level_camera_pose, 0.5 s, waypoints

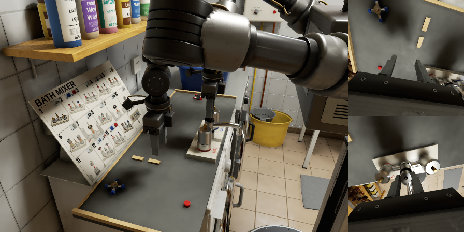R 124 420 821, 0 100 0, 30 0 95, 27. L -47 439 642, 0 100 0, 31 0 95, 50. Base. Camera 1407, 0 47 88, 100 1 0
R531605455500600500530500595027 L488610410500600500531500595050 B500500500

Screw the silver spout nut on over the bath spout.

R531608455500600500531500595019
